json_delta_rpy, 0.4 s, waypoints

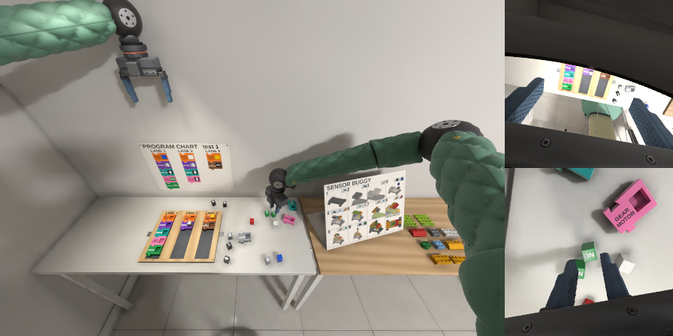R 678 -109 63, 0 1 -100, -82 -57 -1, 30. L 756 353 575, 0 0 -100, 0 -100 0, 110. Camera 151 3 758, 77 0 -63, 0 -100 0

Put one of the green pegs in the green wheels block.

{"right": {"position": {"x": -0.2, "y": 0.1, "z": -35.6}, "rotation": {"roll": 0.0, "pitch": 0.0, "yaw": 0.1}}, "left": {"position": {"x": -0.3, "y": -1.0, "z": 0.4}, "rotation": {"roll": 0.1, "pitch": -0.1, "yaw": 0.0}}}
